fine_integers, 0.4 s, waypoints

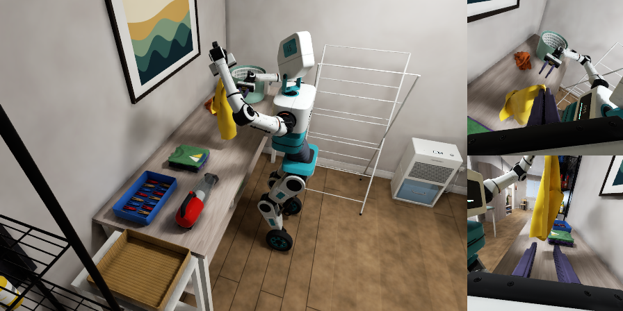R 434 -126 224, 1 98 -21, 100 -1 0, 40. L 395 156 509, 10 -74 -67, -76 -49 43, 3. Base. Camera -154 1512 1111, 28 -73 -62, -93 -36 0
43355,-12556,22411,-13693,-13542,-11129,3999,39533,15562,50883,21695,-9521,5440,259,0,0,0

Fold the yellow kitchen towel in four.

42473,-7774,21387,-15036,-12797,-11905,4299,39507,15569,50953,21647,-9525,5384,69,-44,-4,5
